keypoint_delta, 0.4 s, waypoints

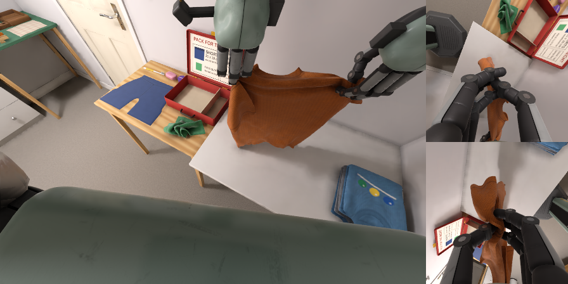R 314 227 280, 2 97 25, -6 25 -97, 4, tips 0 -6 142, 23 4 143, 0 15 147, -23 6 144. L 42 199 296, 2 97 26, 8 -26 96, 0, tips 0 -2 140, 23 6 141, 0 -15 149, -23 6 142. Base. Camera 653, 0 86 51, 100 0 0

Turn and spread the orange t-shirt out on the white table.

R499500500500500495500498504t500514492i500498499m500485495r500495498 L499501501t500489493i500500500m500522491r500500500 B415568393
